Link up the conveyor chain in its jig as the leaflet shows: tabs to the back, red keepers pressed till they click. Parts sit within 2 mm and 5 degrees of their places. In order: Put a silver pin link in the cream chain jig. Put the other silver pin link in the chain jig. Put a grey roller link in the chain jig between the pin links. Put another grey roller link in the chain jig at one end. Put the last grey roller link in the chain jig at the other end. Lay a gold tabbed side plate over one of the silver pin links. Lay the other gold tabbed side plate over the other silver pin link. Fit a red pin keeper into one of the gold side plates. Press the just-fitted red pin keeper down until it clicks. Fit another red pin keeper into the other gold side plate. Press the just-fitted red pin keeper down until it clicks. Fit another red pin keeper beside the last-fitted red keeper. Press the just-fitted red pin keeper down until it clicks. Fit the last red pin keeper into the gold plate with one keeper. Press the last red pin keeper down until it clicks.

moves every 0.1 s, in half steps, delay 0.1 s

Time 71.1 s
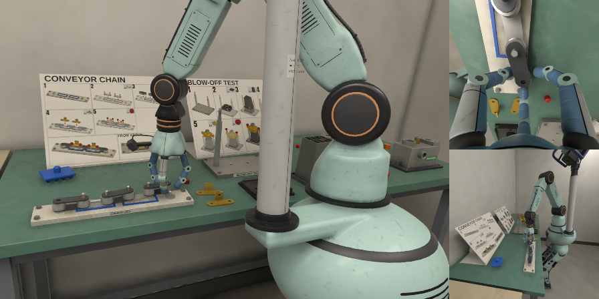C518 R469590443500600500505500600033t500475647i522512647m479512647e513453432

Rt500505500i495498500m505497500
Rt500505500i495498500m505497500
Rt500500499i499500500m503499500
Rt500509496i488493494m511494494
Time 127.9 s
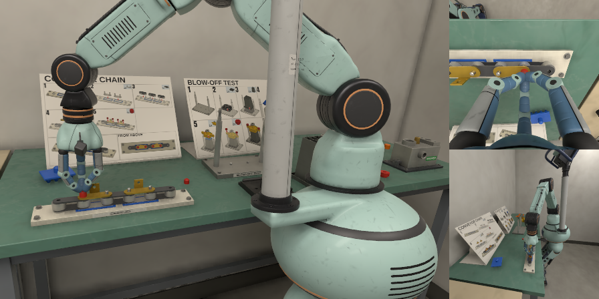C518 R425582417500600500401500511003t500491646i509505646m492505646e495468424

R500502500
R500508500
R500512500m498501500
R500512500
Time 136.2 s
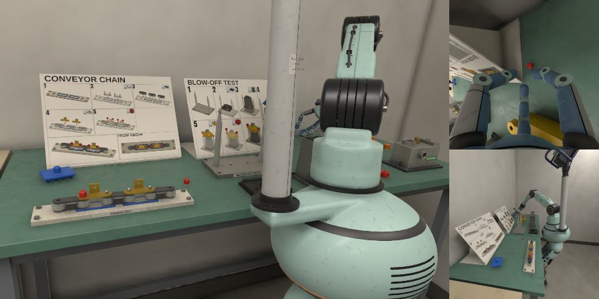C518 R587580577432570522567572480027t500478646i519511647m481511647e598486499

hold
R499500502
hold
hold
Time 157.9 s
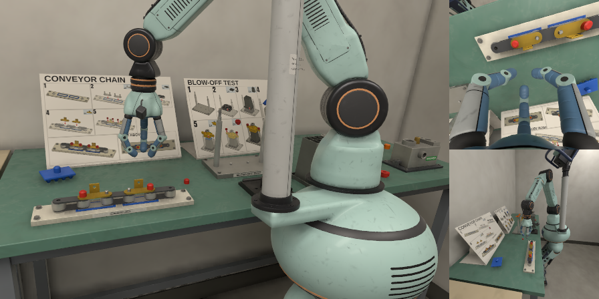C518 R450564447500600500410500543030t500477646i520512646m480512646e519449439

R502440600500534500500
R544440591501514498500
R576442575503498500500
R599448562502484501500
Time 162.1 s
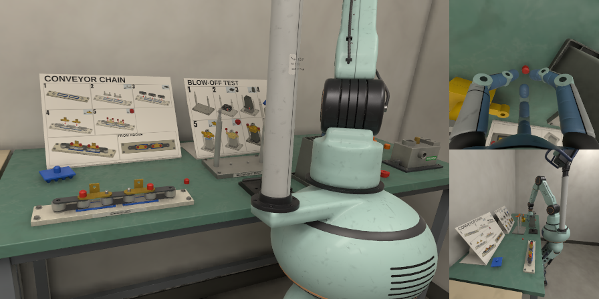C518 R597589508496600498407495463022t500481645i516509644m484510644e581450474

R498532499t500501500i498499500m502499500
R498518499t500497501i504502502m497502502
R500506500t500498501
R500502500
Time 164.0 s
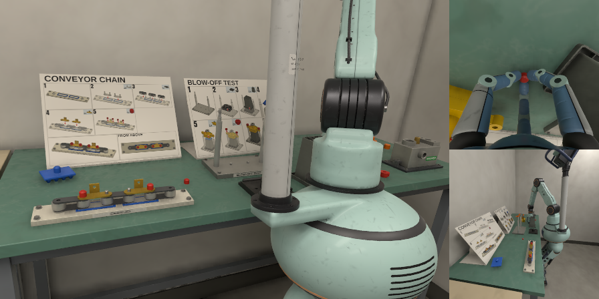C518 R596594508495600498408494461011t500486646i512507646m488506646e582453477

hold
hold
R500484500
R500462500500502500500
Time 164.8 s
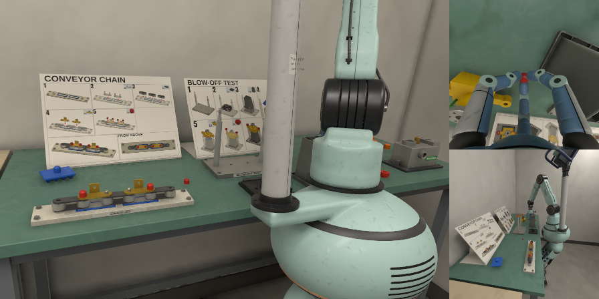C518 R596573509494600498402494481010t500487645i512507646m489506646e576442461

R460384497496552499500
R426406479497536500500
R401432465
R385454456499502502500
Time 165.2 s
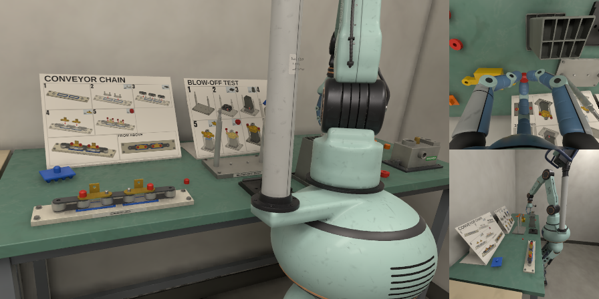C518 R585553507495600499400495509010t500487645i512507646m489506646e569436446

R380470450499492502500
R380480447499488502500
R380488447500484503500
R377492444499480504500
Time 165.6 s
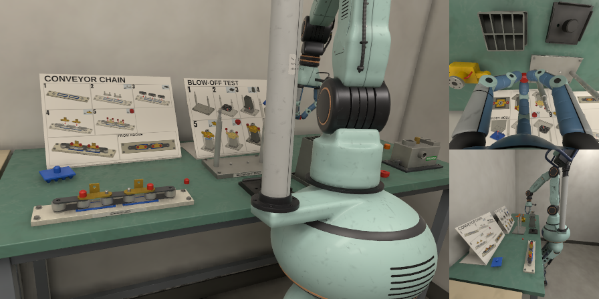C518 R556547495496600500400496501010t500487645i512507646m489506646e565432426

R378496445499480504500
R379498448500482503500
R374502447500484503500
R375506450499486504500
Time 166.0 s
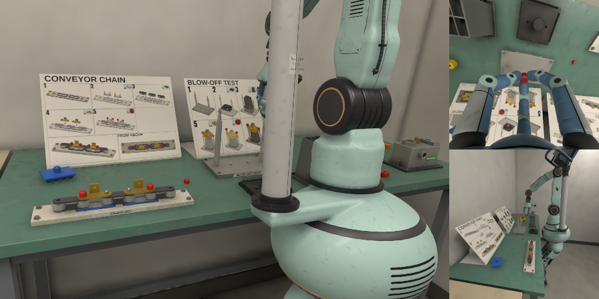C518 R529546484496600500401496487010t500487645i512507646m489506646e568432424

R372510451498488503500
R374514455498490503500
R374520457
R375524460
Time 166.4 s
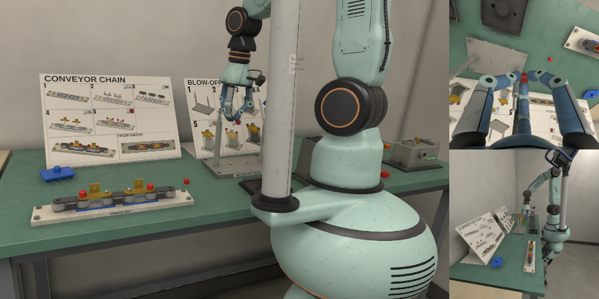C518 R505549476496600500402496481010t500487645i512507646m489506646e563433431

R374532465499502504500
R374538467499506504500
R374544465499510502500
R377546457499512502500
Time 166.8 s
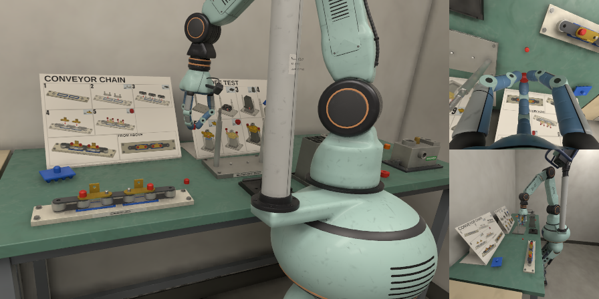C518 R478556469495600500401495484010t500487645i512507646m489506646e546437440

R388550446499514504500
R399552428499516504500
R420552410499518502500
R442550398499520502500
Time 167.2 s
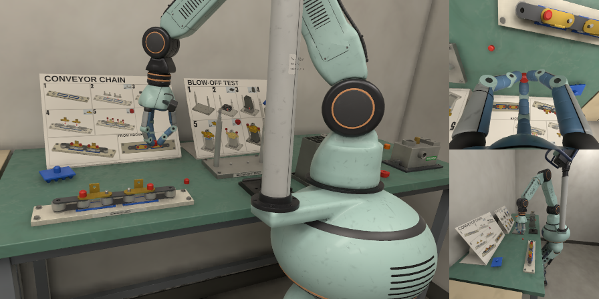C518 R456566456495600501400495495010t500487645i512507646m489506646e525446441

R459546401498520503500
R472538414498516503500
R484526438499510502500
R490516460499506502500
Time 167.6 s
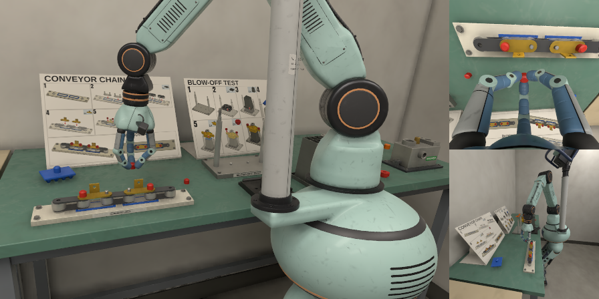C518 R447575435495600501401494509010t500487645i512507646m489506646e513452433

R494510481499504502500
R498504493
hold
hold
hold
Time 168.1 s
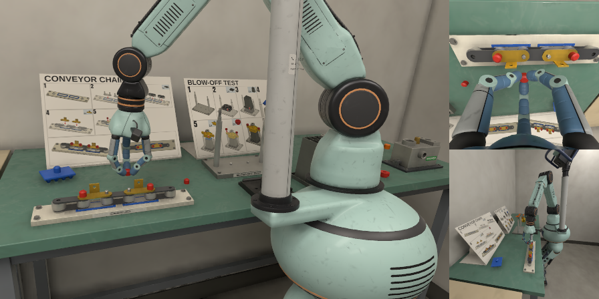C518 R446576433494600501401494511010t500487645i512507646m489506646e512452432

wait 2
R504500488
R510502477498500499500
R512504471
R511506473
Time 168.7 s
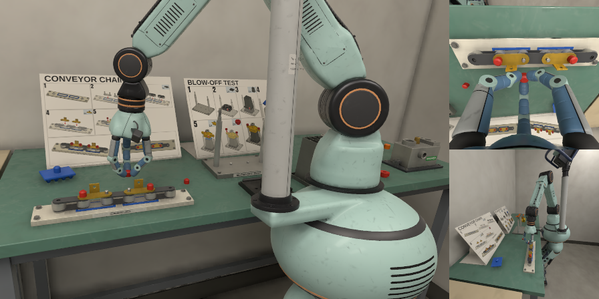C518 R448577430494600500401494511010t500487645i512507646m489506646e512452431

R508510483501500498500
R503514492
R500516497
R500516500
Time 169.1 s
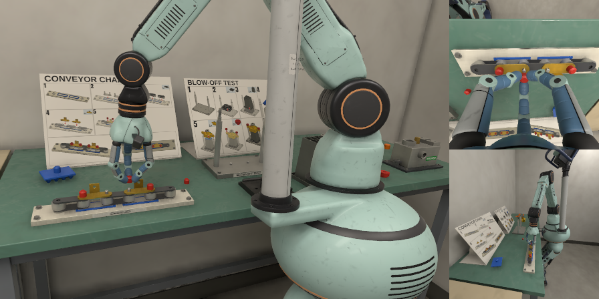C518 R449579426495600501401495511010t500487645i512507646m489506646e511453430

R500516500
R500516500t500513493i484490490m517492490
R500514500
R500512500
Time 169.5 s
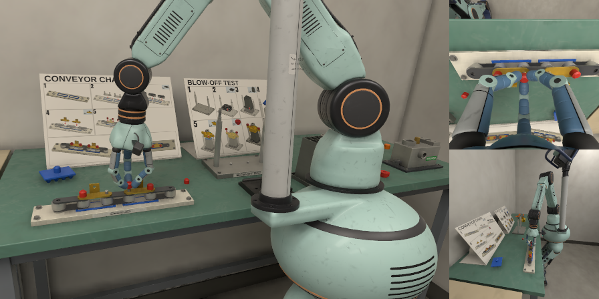C518 R449583426495600501401495511010t500487645i512506646m489506646e509454430

hold
hold
hold
Rt500507497i491495495m509495495
Rt500499500i499500500m501500500
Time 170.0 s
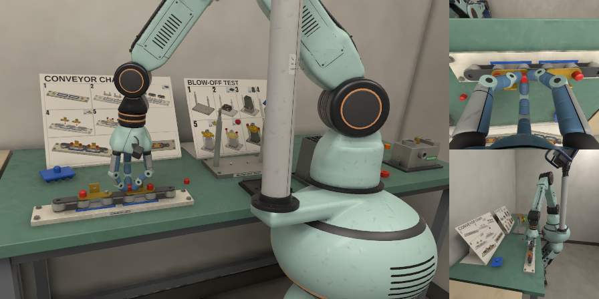C518 R449584426495600501401495511010t500487645i512506646m489507646e508455430

Rt500498500i502501500m498501500
Rt500497500i502501500m497501500
hold
hold
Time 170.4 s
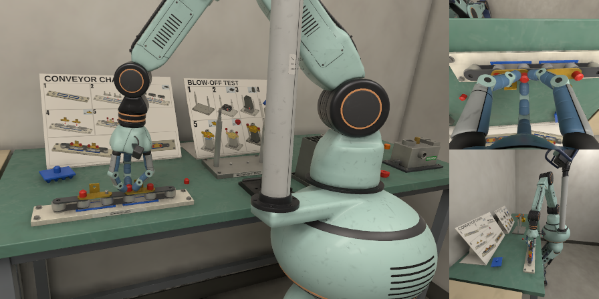C518 R449584426495600501401495511016t500484646i514507646m486508646e508455430

R500496500498500499500i501501500m499501500
R499488502498500496500t500499500m498501500
R498482503499500494500t500498500i501501500
R497482500500500493500t500498501
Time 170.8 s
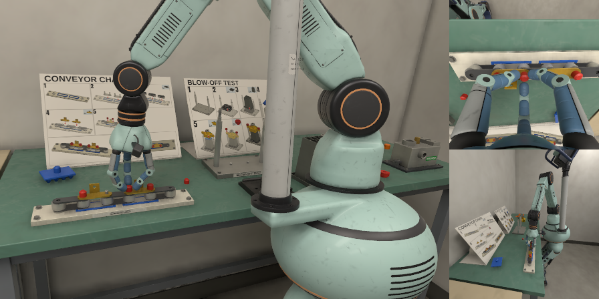C518 R449582426497600500401497511018t500483646i515508646m485509646e509454430

R497488500i501501501
R497494500500500497500
Ri501501500
hold
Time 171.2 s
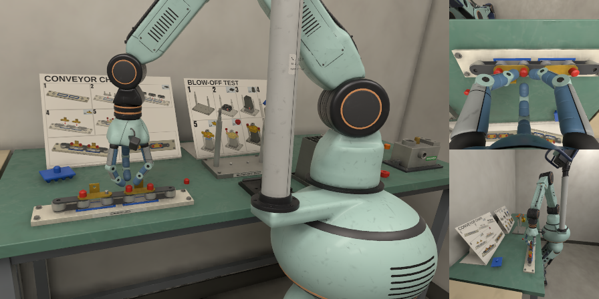C518 R448580427500600500401500511021t500481647i516509647m484509646e509454430

hold
Rt500505500i496498500m503498500
hold
Rt500505500i496498500m504498500
Rt500505500i496498500m504498500
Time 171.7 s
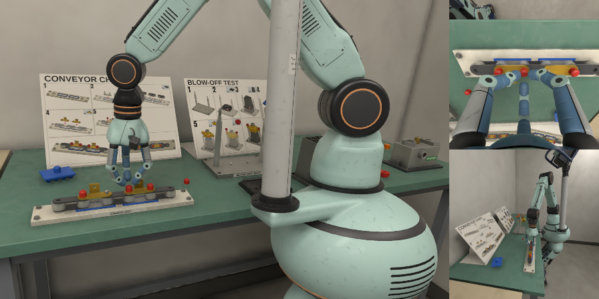C518 R448580427500600500401500511013t500486647i513508647m487507646e509454430

Rt500505500i496498500m504498500
Rt500505500i496498500m504498500
Rt500505500i496497500m504498500
Rt500505500i496497500m504498500
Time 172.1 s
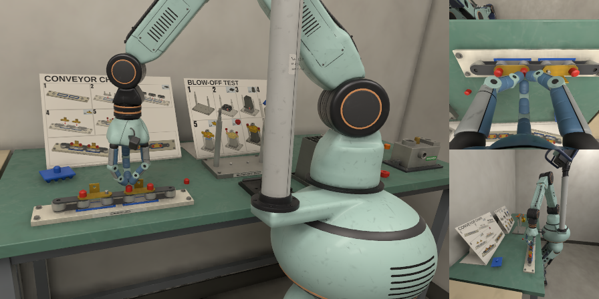C518 R448580427500600500401500511003t500492647i509505647m491505646e509454430

Ri495497500m504498500
Rm504497500
R500502500t500505498i495497497m505497498
R500508500t500506497i494496496m506496496
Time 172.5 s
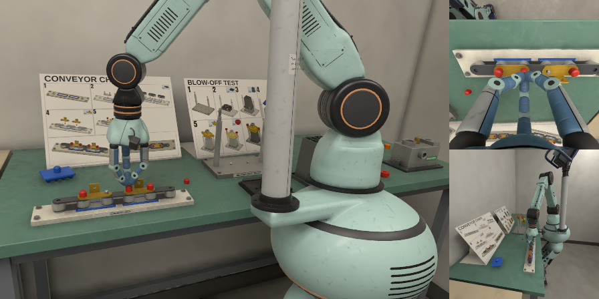C518 R448580427500600500401500511000t500493648i507504648m493504648e509454430

R502512501m505497496
R502512501t500506497i494496497m505496497
R500512500t500508496i491494495m508495495
R500518500
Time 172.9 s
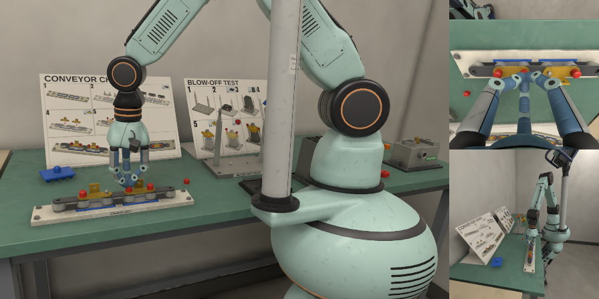C518 R448581427500600500401500511000t500494647i507505647m493505647e508455430

R500518500
hold
hold
R499508502t500506497i493495496m506495496
R499502502t500498499i500499498m499499498
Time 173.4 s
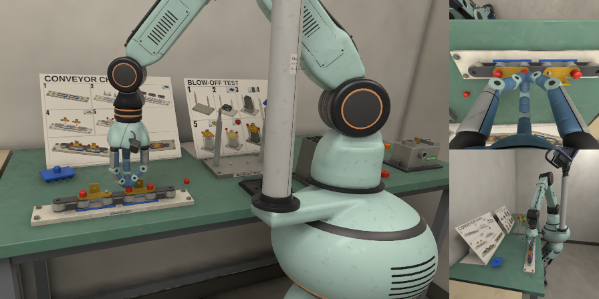C518 R448581427500600500401500511000t500495647i506505647m494505647e508455430

R500500500t500489499i508504499m492504499
R502498501t500487500i511505500m490505500
R500500500t500489500m491505501
R500504500
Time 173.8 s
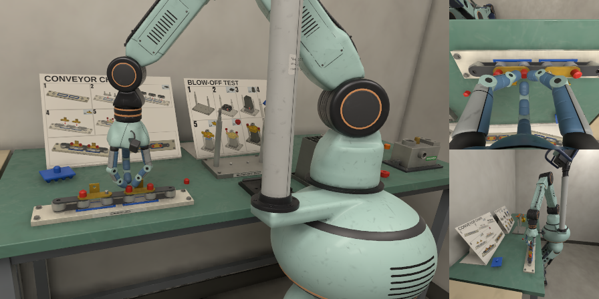C518 R448581427500600500401500511017t500483646i514508646m486508646e508455430

R500508500
R500512500
R500512500
R500510500
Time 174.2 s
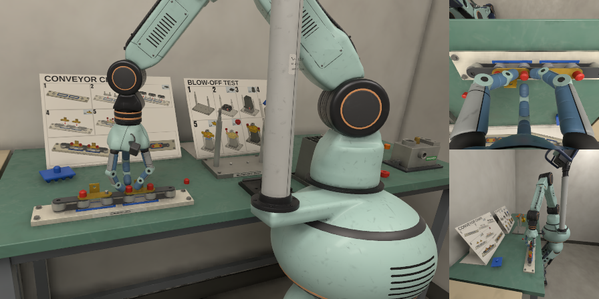C518 R448584427500600500401500511024t500480646i518510647m483510647e507456430

R500506500
hold
hold
Rt500504501i495497500m504497500
hold
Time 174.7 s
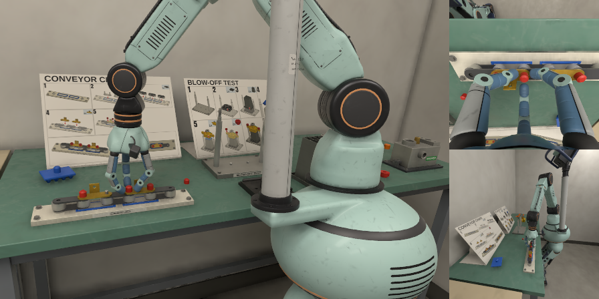C518 R448584427500600500401500511024t500480646i517510647m483510647e506457430

Rt500505500i494497500m505497500
Rt500506500i494497500m505497500
Rt500506500i498500499m505498500
Rt500502499i497498498m502499499
